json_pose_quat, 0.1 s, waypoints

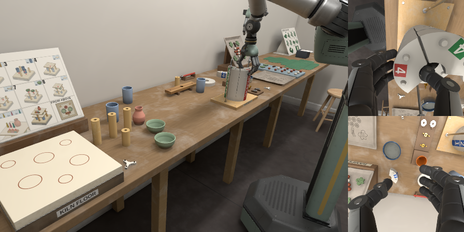R 501 -370 352, 0 0 -100, 0 100 0, 49, tips 0 -35 144, 23 33 146, 0 33 146, -23 33 146. L 413 -34 185, -5 -1 -100, 97 -24 -4, 38, tips 0 27 144, 23 -25 146, 0 -28 147, -23 -24 146. Base. Camera 170 1339 536, 40 -81 -44, -89 -46 5
{"right": {"position": [0.501, -0.370, 0.352], "rotation": [0.001, 0.000, -1.000, -0.001], "gripper": 0.049, "thumb": [0.000, -0.035, 0.144], "index": [0.023, 0.033, 0.146], "middle": [0.000, 0.033, 0.146], "ring": [-0.023, 0.033, 0.146]}, "left": {"position": [0.413, -0.034, 0.185], "rotation": [0.011, -0.788, -0.615, 0.020], "gripper": 0.038, "thumb": [0.000, 0.027, 0.144], "index": [0.023, -0.025, 0.146], "middle": [0.000, -0.028, 0.147], "ring": [-0.023, -0.024, 0.146]}, "base": [0.000, 0.000, 0.000]}

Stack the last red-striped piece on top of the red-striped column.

{"right": {"rotation": [0.001, 0.000, -1.000, 0.000], "gripper": 0.050, "thumb": [0.000, -0.035, 0.145], "index": [0.023, 0.032, 0.147], "middle": [0.000, 0.032, 0.147], "ring": [-0.023, 0.032, 0.147]}, "left": {"position": [0.413, -0.035, 0.184], "rotation": [0.008, -0.788, -0.615, 0.021], "gripper": 0.039, "thumb": [0.000, 0.028, 0.144], "index": [0.023, -0.026, 0.146], "middle": [0.000, -0.029, 0.147], "ring": [-0.023, -0.025, 0.146]}}
